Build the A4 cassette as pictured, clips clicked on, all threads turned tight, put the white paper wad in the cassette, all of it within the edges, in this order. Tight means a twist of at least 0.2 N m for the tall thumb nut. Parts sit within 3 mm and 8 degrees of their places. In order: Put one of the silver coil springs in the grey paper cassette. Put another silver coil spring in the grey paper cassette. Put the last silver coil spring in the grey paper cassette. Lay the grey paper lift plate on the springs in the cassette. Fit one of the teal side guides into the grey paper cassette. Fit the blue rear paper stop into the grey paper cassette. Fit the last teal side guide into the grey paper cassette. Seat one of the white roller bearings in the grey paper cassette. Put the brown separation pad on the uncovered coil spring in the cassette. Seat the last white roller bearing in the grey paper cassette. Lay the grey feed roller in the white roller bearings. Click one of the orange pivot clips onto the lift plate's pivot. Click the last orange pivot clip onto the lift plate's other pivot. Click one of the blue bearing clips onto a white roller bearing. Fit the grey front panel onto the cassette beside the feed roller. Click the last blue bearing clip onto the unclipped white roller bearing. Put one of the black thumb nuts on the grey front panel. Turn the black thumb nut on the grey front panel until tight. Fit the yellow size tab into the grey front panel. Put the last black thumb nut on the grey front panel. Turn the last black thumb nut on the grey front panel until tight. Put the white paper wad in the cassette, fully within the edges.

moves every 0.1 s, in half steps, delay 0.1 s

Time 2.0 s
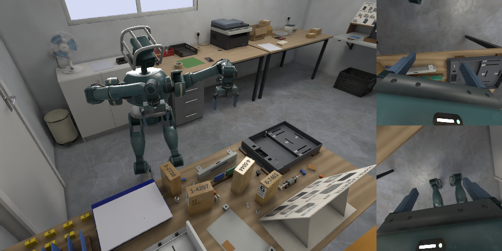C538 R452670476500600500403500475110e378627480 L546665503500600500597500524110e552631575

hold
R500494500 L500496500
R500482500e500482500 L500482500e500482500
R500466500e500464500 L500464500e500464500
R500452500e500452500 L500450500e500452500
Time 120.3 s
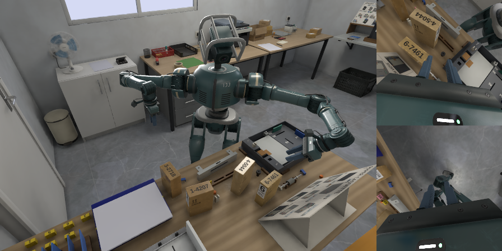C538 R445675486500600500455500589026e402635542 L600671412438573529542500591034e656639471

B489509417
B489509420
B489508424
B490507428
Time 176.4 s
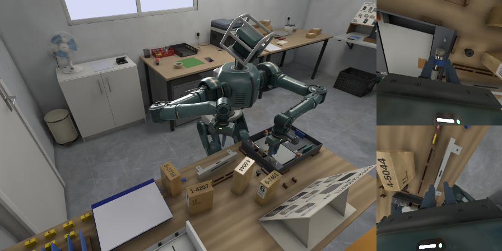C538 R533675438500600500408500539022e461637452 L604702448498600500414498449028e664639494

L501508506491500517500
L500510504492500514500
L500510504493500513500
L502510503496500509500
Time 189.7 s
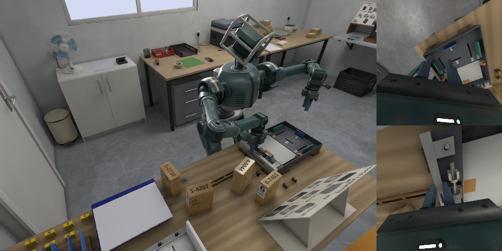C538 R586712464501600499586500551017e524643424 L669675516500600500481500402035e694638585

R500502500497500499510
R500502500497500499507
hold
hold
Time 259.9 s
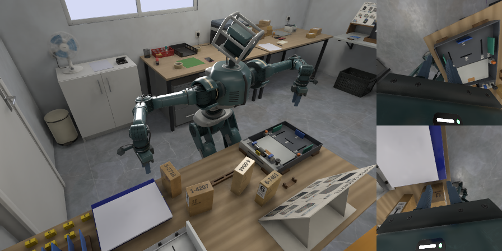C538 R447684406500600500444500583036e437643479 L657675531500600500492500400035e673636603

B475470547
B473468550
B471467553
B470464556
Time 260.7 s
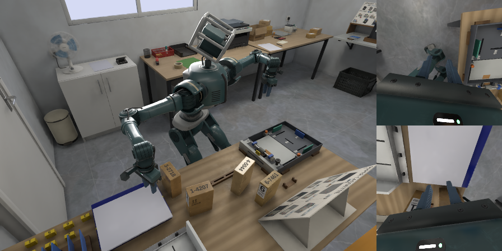C538 R457684379500600500422500562036e426643446 L620675561500600500523500403035e614636635

B465458566
B465457566
B465457567
B465456568
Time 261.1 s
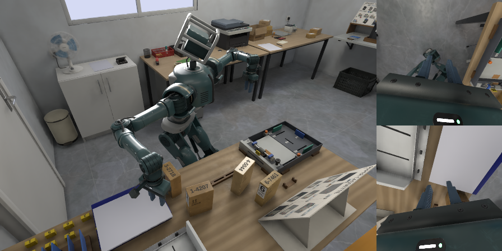C538 R469684363500600500410500544036e424643419 L589675576500600500543500410035e561636647

B465456568
B465457566
B465458565
B465458565
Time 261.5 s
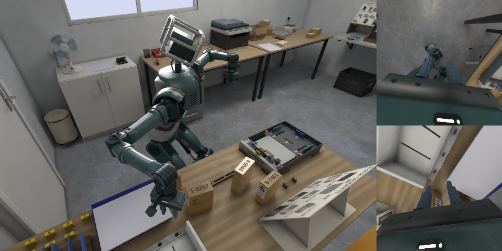C538 R480684352500600500404500528036e426643402 L562675582500600500558500418035e528636648

B466459564
B467460562
B469462559
B470463557
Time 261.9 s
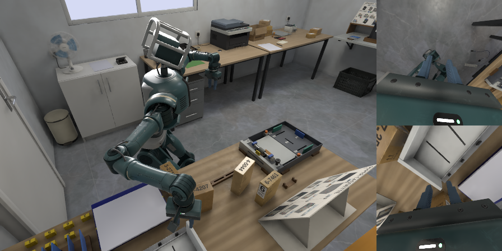C538 R494684342500600500400500510036e432643382 L532675584500600500572500431035e487636642

B471465555
B472467551
B474470548
B476472544
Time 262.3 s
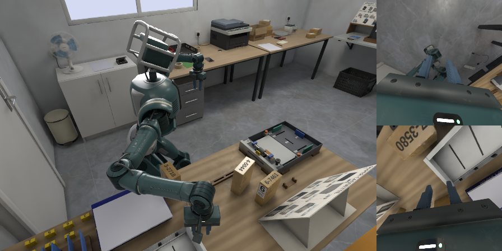C538 R510684336500600500400500492036e442643362 L504675580500600500583500444035e446636628

B478474541
B480477536
B482480532
B485483528
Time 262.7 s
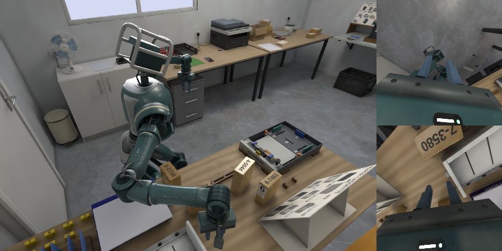C538 R519684333500600500402500482036e448643354 L488675576500600500588500453035e429636619

B487485524
B490488519
B492491514
B495495509
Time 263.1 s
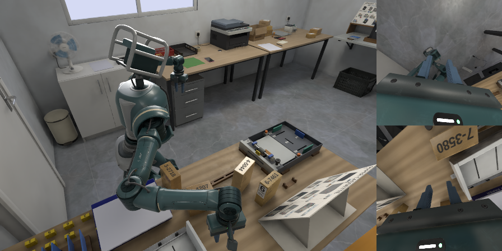C538 R526684332500600500403500475036e453643347 L478675572500600500592500460035e415636611

hold
hold
hold
hold
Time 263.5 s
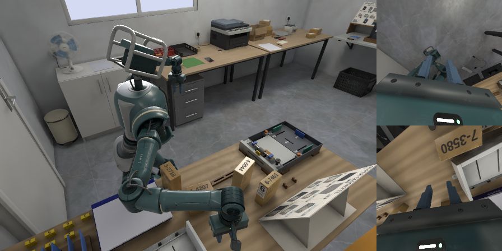C538 R527684332500600500404500473036e454643346 L475675571500600500592500461035e412636609

hold
R500502500 L500502500
R500514500e500514500 L500514500e500514500
R500528500e500528500 L500528500e500528500
R500532500e500536500 L500534500e500536500
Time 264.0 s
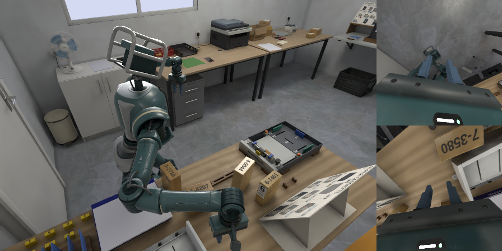C538 R527686332500600500404500473036e454644346 L475677571500600500592500461035e412637609

R500524500e500528500 L500524500e500526500
hold
hold
hold
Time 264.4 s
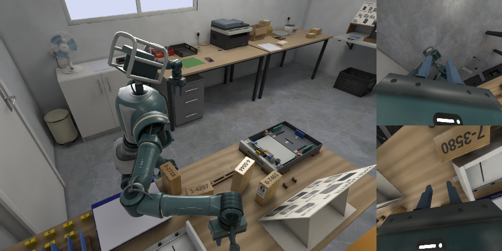C538 R527690332500600500404500473036e454649346 L475681571500600500592500461035e412642609

L500502500
hold
R502500495
R504500475
R510500448
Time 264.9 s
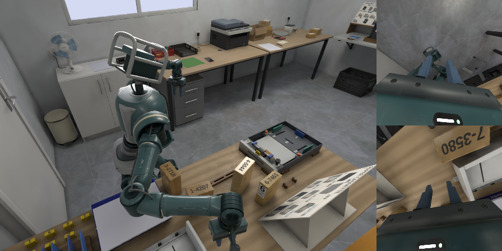C538 R527690331500600500404500473036e455649346 L475681571500600500592500461035e412642609

R518502414
R524502391
R524506391
R521510399
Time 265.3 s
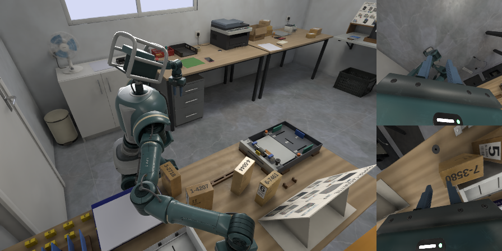C538 R532691310500600501404500473036e467646346 L475681571500600500592500461035e412642609

R516532418
R510574448
R506594474
R500578488
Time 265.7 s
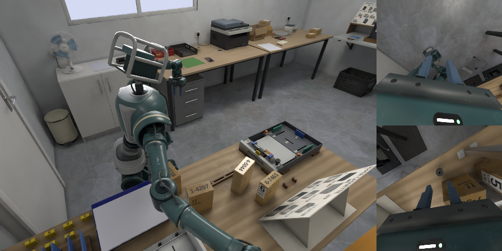C538 R534701299500600501404500473036e477646348 L475681571500600500592500461035e412642609

R500548496
R500524500
R500510500
hold
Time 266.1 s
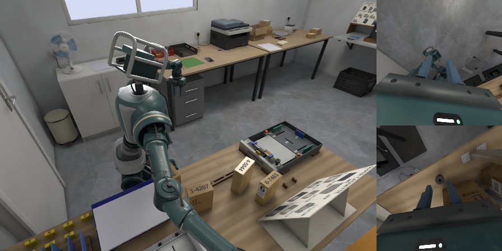C538 R534710298500600500404500473036e480647349 L475681571500600500592500461035e412642609

R500500500
hold
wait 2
R498520497
R498538492
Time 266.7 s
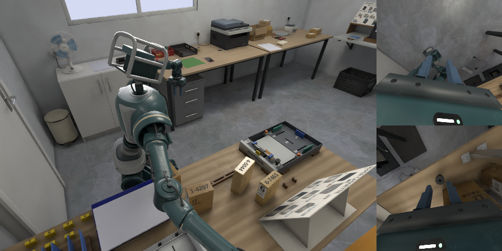C538 R535711298500600500404500473036e479647349 L475681571500600500592500461035e412642609

R498544492499498498500
R500538496
R499524498
hold
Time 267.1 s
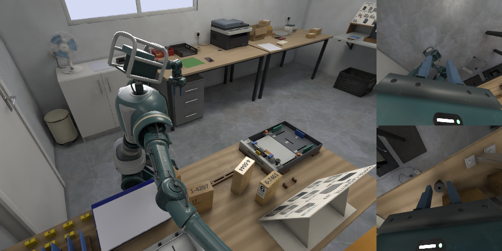C538 R534719297501600500404501472036e482647349 L475681571500600500592500461035e412642609

hold
R500498500500500500464
hold
hold
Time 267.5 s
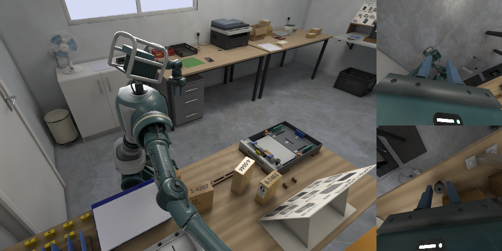C538 R534719297501600500404501472030e483648350 L475681571500600500592500461035e412642609

hold
hold
hold
R501478502
R501448502
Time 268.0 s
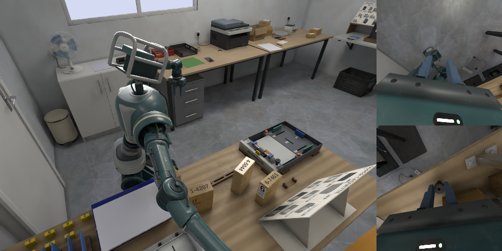C538 R534719297501600500404501472025e483648350 L475681571500600500592500461035e412642609

R499410503e476496495
R499380503e481496495
R498362505e492496498
R501362518
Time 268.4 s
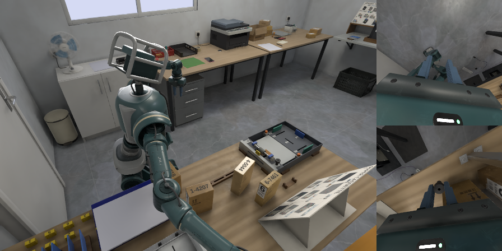C538 R534702297501600500404501472025e478647348 L475681571500600500592500461035e412642609

R510380551501496502500
R523406586501492502500
R532444615498490501500
R535478632501490502500
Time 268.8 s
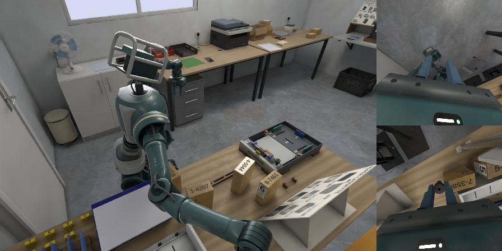C538 R536677307501600500405501470025e477645348 L475681571500600500592500461035e412642609

R538498642503488501500
R539502643503488501500e504504500
R539504643503488501500e520504503
R542502644503488501500
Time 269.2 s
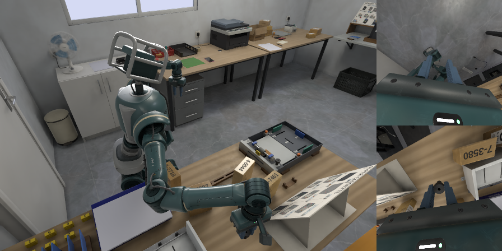C538 R543674334501600499407500463025e474646347 L475682571500600500592500461035e412642609

R541502642503488501500
R539502643503488501500
R540502645503488501500
R539502643503488501500e572488526
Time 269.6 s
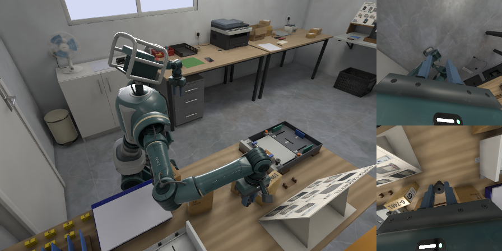C538 R551674363501600499411500455025e482646349 L475681571500600500592500461035e413643609

R540502641501488502500e577486535
R540502641501488502500e582484544
R540502641502490499500e587486552
R538500637502490499500e583486559
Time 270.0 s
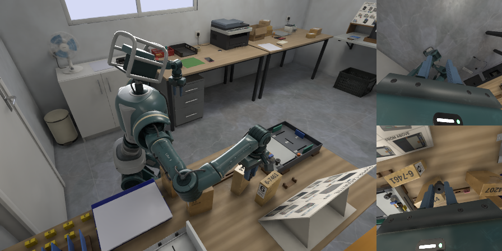C538 R560675397500600499415500447025e503642359 L475682571500600500592500461035e412642609

R536500638500488500500
R539500639500488500500
R539500639502488499500
R540500638502490499500
